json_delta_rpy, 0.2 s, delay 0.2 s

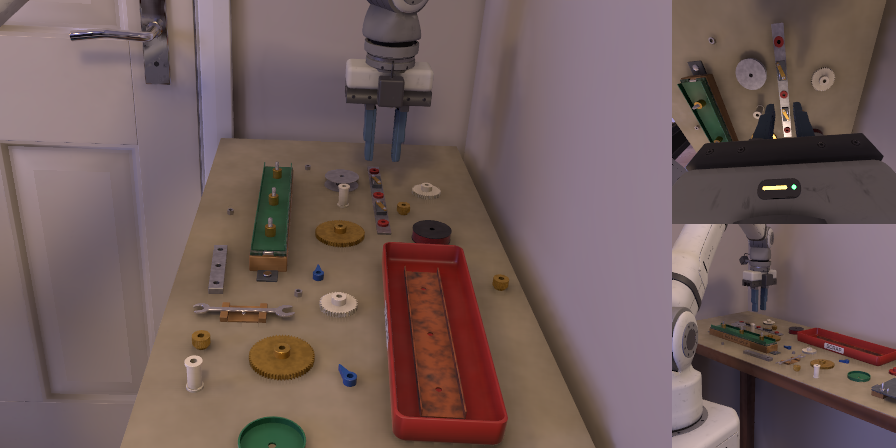R 694 184 73, 0 0 -100, 97 -25 0, 26. Base. Camera 367 -687 444, 26 85 -47, 96 -27 5

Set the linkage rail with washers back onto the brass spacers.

{"arm": {"position": {"x": 0.1, "y": 0.4, "z": -28.9}}}
